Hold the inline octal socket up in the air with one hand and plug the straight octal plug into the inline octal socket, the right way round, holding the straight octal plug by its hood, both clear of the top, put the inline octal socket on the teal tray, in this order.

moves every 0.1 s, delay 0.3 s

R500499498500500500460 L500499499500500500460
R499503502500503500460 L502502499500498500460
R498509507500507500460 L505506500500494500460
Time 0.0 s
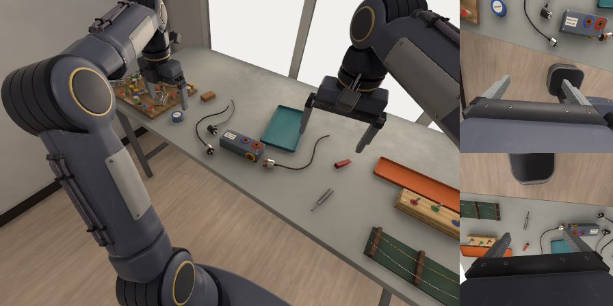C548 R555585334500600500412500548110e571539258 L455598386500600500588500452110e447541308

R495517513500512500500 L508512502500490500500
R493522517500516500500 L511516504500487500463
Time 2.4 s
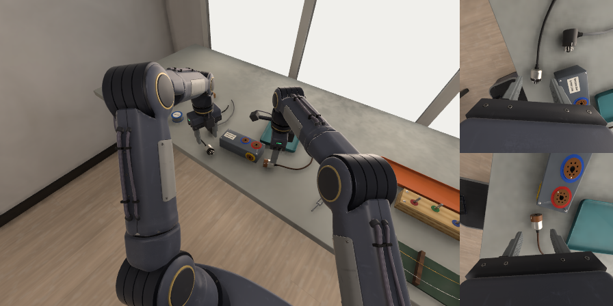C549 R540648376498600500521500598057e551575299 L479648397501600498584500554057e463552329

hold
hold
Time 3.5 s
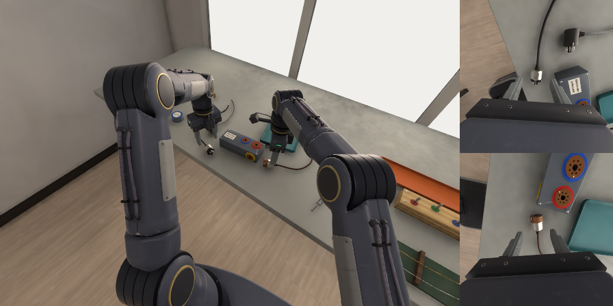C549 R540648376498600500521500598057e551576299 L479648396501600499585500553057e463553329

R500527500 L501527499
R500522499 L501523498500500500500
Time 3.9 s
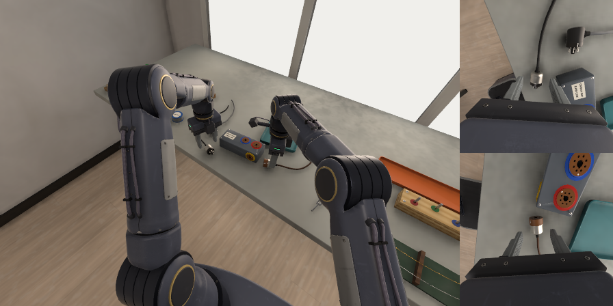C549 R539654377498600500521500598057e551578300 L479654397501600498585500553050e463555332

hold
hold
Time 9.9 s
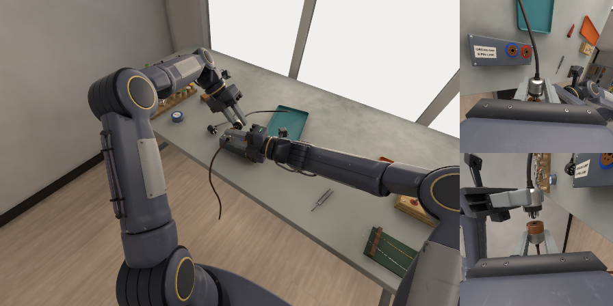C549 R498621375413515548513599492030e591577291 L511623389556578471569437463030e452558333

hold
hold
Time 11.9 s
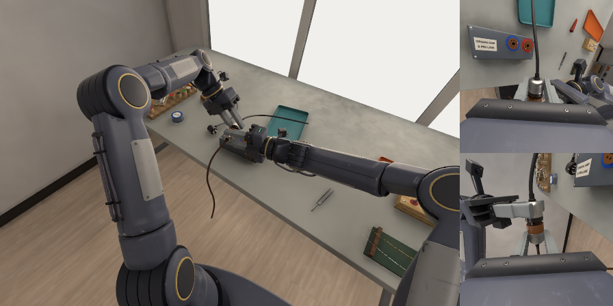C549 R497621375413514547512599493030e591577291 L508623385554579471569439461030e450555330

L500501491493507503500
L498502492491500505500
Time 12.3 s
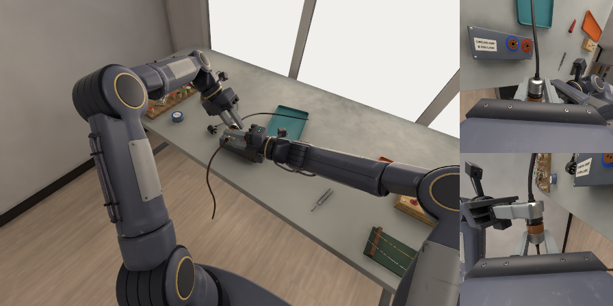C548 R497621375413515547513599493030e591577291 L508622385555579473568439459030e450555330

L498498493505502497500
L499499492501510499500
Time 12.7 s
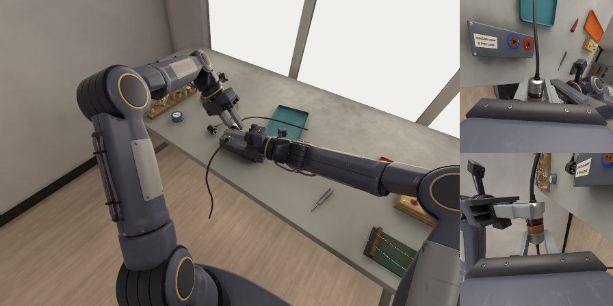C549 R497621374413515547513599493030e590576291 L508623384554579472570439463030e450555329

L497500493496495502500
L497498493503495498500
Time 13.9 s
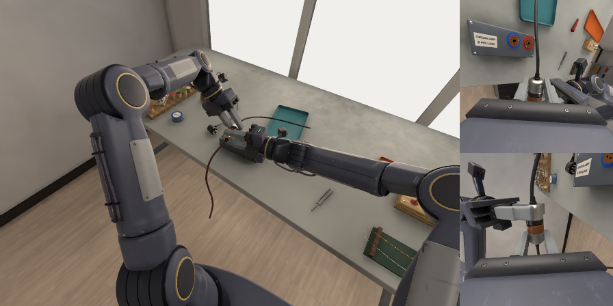C549 R497621374413515547513599493030e590576291 L507623384554579472570439463030e450554329

L497500493496494502500
L497498494503495498500
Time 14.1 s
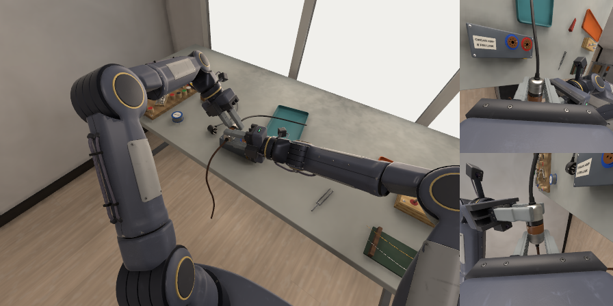C548 R497621375413515548513599493030e590576291 L508623384554579471567439458030e450555329

L498498493504503497500
L500499493501510499500
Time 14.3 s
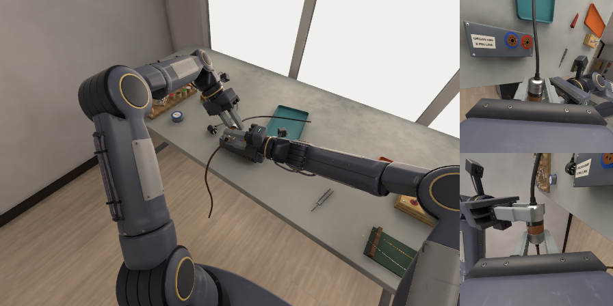C549 R497621375413515548513599493030e590576291 L507623383552579468569439461030e451556331

L499501493495507503500
L498501493491499505500
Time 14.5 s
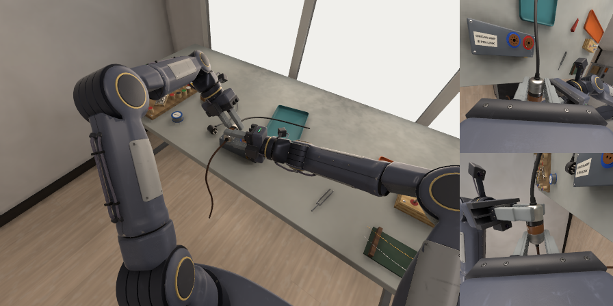C549 R497621374413515547513599493030e590576291 L507623383554579472570439463030e450554328

L497500493496494502500
L497498494503494498500
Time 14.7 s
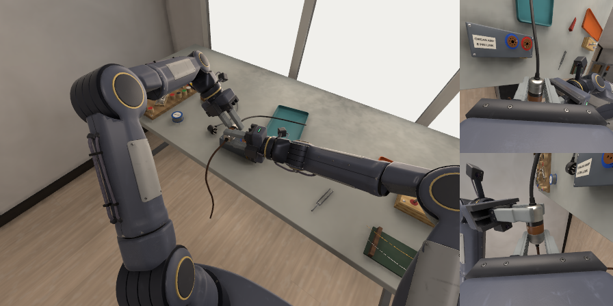C548 R497621375413515548513599493030e590576291 L507622383555579472568439460030e450554329

L498498494504502497500
L500499493500510499500
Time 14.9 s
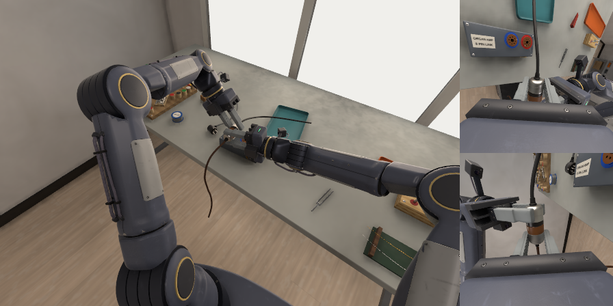C549 R497621375413515547513599492030e590576291 L507623383552579468569439461030e451555330

L500501493494507503500
L498501493491500505500
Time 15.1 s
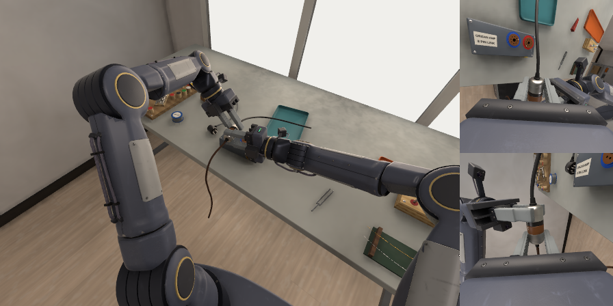C549 R497621374413515547513599493030e590576291 L507623383553579471570439463030e449554328

L497500494494498503500
L498499494500499500500
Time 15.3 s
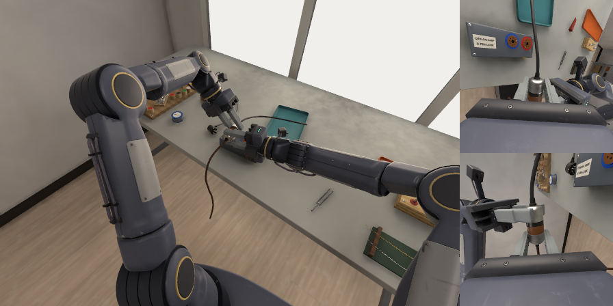C548 R497621375414515548513599493030e590576291 L507623383554579471567439458030e450554329

R505499503501502500500 L499498497502500498500
R504499501500501500500 L501499498502499498500
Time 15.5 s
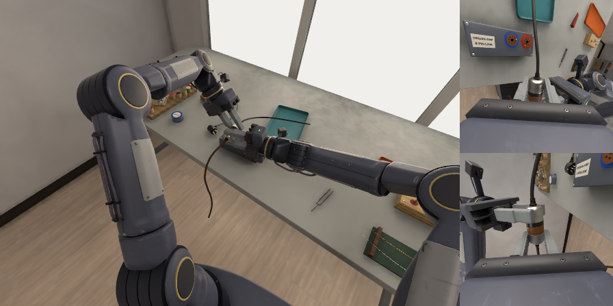C549 R497621375413515547513599492030e590576291 L507623383552579468569439461030e451555330

R503500499 L502499501
R501499497500500501500 L502499502501499499500
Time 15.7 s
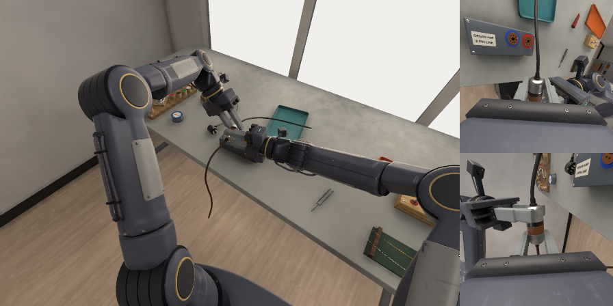C549 R497621375413515547513599493030e590576291 L507623383552579469569439461030e451555330

hold
R499499496500499501500
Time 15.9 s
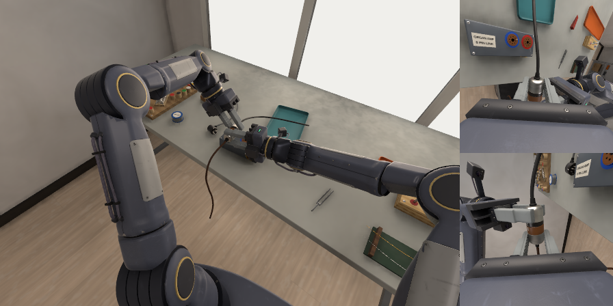C548 R498621375413515547514599493030e590576291 L508623383553579470569439461030e450555329

R499498496
hold
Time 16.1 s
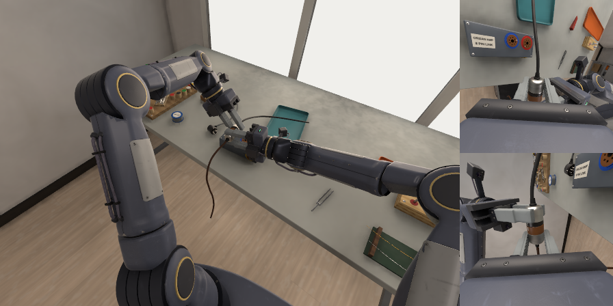C549 R498621375413515548514599493030e590576291 L508623383554579470569439461030e450555330

hold
hold
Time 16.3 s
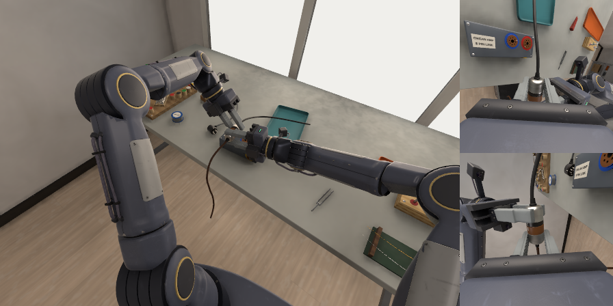C549 R498621375413515547514599493030e590576291 L508623383554579470569439461030e450555330

hold
hold
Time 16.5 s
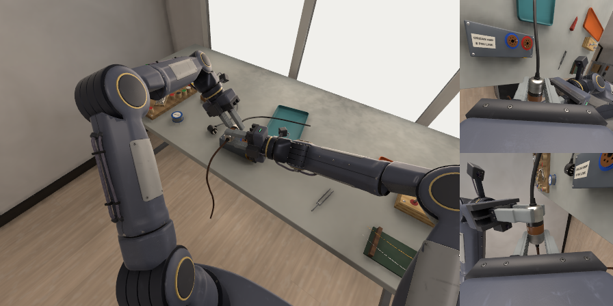C549 R498621375413515547514599493030e590576291 L508623383554579470569439461030e450555330

hold
R500499497 L500499500501500500500
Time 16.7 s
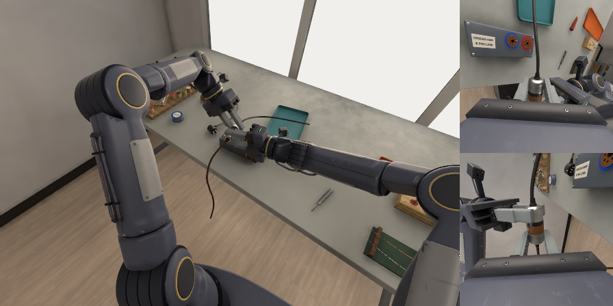C549 R498621375413515547514599493030e590576291 L508623383554579470569439461030e450555330

R500499498501500500525 L500499499500500500500
R501499499
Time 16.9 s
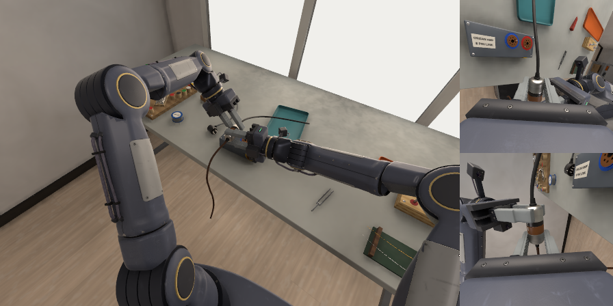C549 R498621375413515547514599493030e590576291 L508623383554579470569439461030e450555330

hold
hold
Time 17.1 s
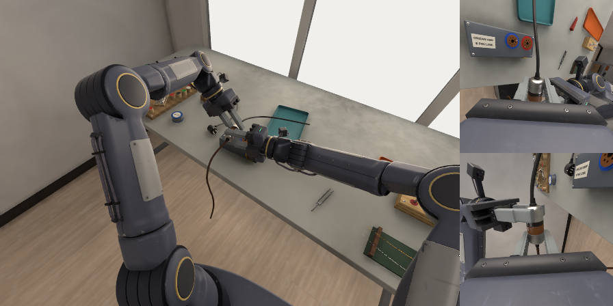C549 R498621375413515547514599493030e590576291 L508623383554579470569439461030e450555330

R500499498
hold
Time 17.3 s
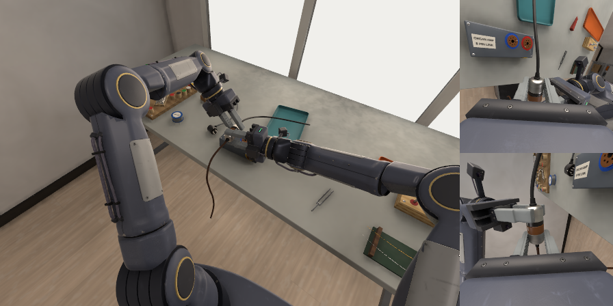C549 R498622375413515547514599493032e590576291 L508623383554579471569439461030e450555329

R502499497
R510498493
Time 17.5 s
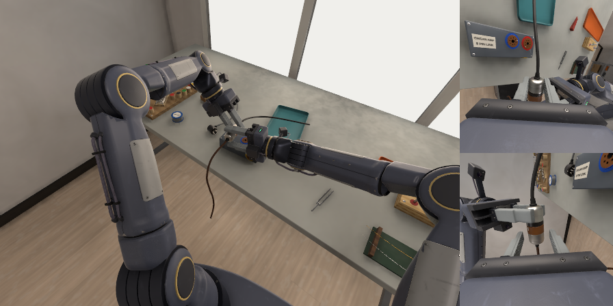C549 R498621375413515547514599493055e590576291 L508623383554579470569439461030e450555330

R520496487
R529493479
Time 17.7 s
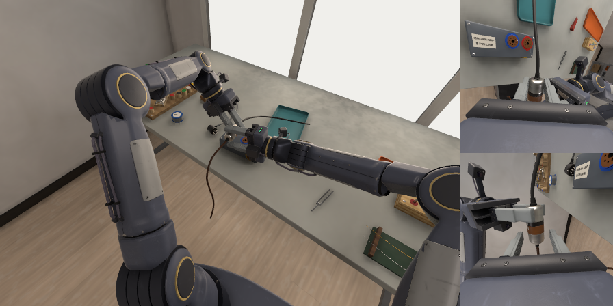C549 R498621375413515547514599493055e590576291 L508623383554579470569439461030e450555330

R533492472 L501499499500500501500
R534492465 L505499502500496502500
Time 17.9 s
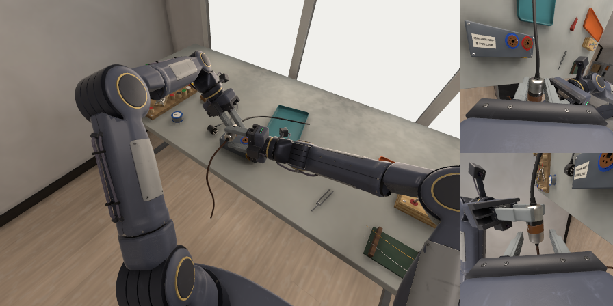C549 R499621374413515547514599493055e591576290 L508623383554579470569439461030e450555330

R534491461 L510500505500492504500
R533491459 L515500508500488506500
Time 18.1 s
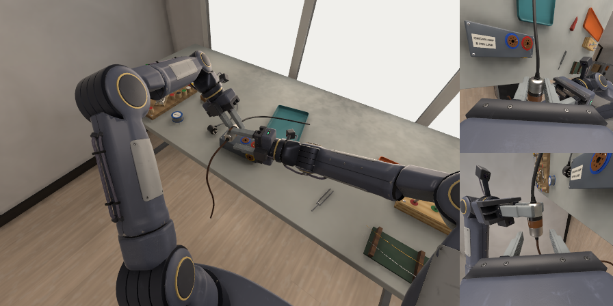C549 R505620370413515547514599493055e596574286 L508623383554579470569439461030e450555330

R531491459 L518499511500485507500
R531491460 L520499513500483508500
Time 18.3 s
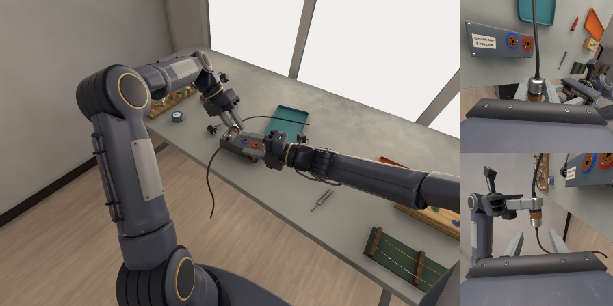C549 R512619364413515548514599493055e601570280 L508623384553580471570440463030e451555330

R528492463 L520500513500482508500
R523493470 L520500513501482508500
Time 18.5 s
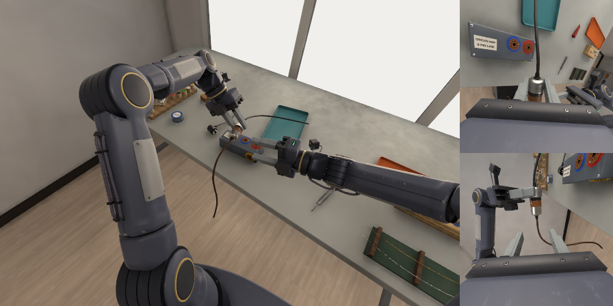C548 R519617356413515548514599493055e605566272 L511623386552582475575442469030e453554330

R516495478 L519499513501482508500
R508497488 L519499513500482508500
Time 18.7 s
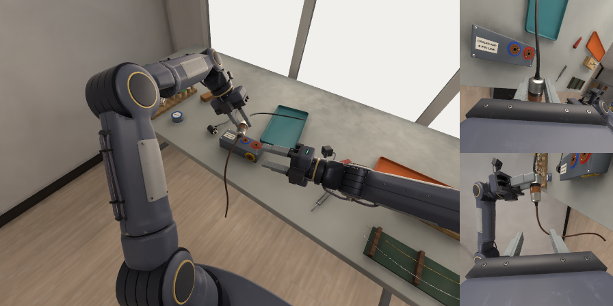C548 R525615348414515548514599493055e608562264 L515624389550584481582447478030e456554330

L519500512500482508500
L519500512500483508500
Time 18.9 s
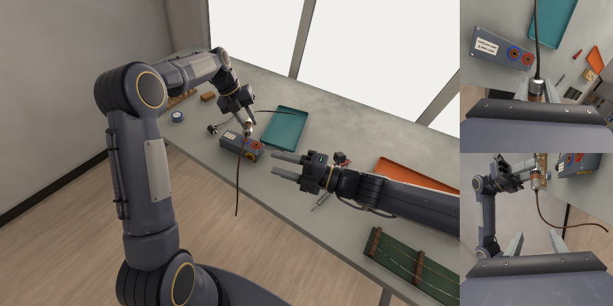C548 R530614342414515548514599493055e609559257 L519624392547587487587452489030e459553330

L519500512500483508500
L520501513500482508500
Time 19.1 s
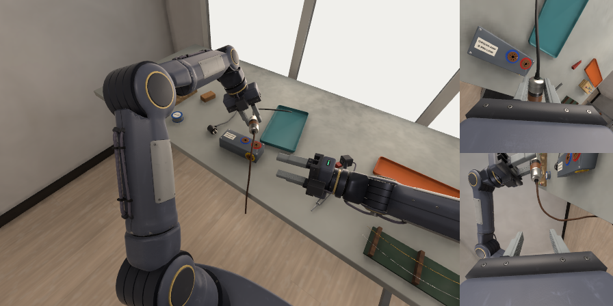C548 R532613339413515548514599493055e610558254 L523624394543590493590457500030e463553330

L520503514500482508500
L521506515500482508500
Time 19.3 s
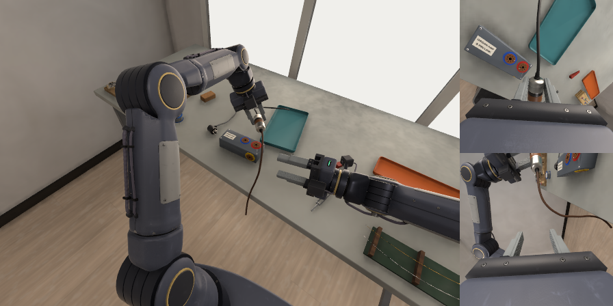C548 R532613339413515547514599493055e610558254 L527624397538592498592462511030e468553330

L521511516500483508500
L523516517501485508500
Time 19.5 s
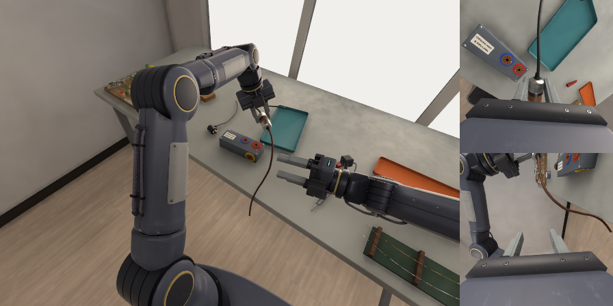C548 R532613339413515547514599493055e610558254 L531625400533594502592468523030e474554331

L522520517501487506500
L520524516500490504500
